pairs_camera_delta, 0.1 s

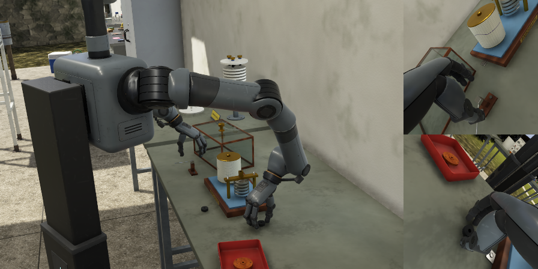R 198 289 1591, 5 94 34, -85 22 -48, 35, tips 16 21 123, 26 72 125, 6 72 124, -13 40 66. L -43 79 2001, 6 94 34, -98 0 18, 64, tips 17 -6 124, 27 -87 125, 6 -87 124, -16 -87 121. Base. Camera 837, -6 -94 -34

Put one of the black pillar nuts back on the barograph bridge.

R: position x=+0 y=+0 z=+1 rotation rx=+0.0 ry=+0.0 rz=-0.1 grip=+1 thumb thumb_x=+0 thumb_y=+0 thumb_z=+0 index index_x=+0 index_y=+0 index_z=+0 middle middle_x=+0 middle_y=+0 middle_z=-1 ring ring_x=+0 ring_y=+0 ring_z=+0 | L: position x=+0 y=+0 z=+1 thumb thumb_x=+0 thumb_y=+0 thumb_z=+0 index index_x=+0 index_y=+0 index_z=+0 ring ring_x=+0 ring_y=-1 ring_z=+0 | base forward=+0 left=+0 turn_left=+0.0
